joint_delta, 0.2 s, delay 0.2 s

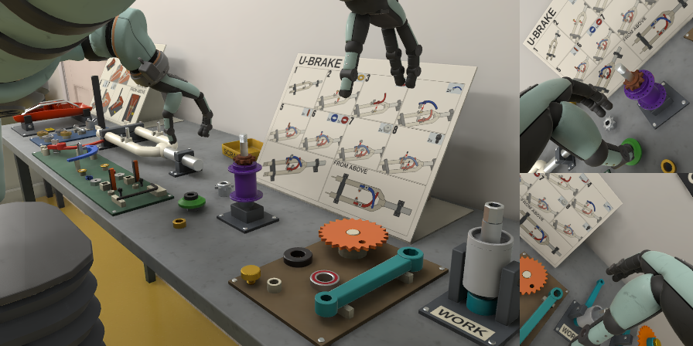R joints 94 107 -72 123 -114 75 -157, 451 -350 1112, 0 0 -100, 100 0 0, 81, tips 13 -10 103, 18 89 104, 3 90 105. L joints 87 36 -68 127 103 -136 157, 404 20 993, 0 0 -100, -100 -8 0, 50, tips 13 -8 104, 20 -71 105, 6 -71 105. Torso joints 241. Base. Camera 8 -720 1203, 56 76 -33, 80 -60 -4

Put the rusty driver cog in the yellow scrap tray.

R501500501500500501500500 L596429467281531538508501t500500500i500500500m500499500 B500500500
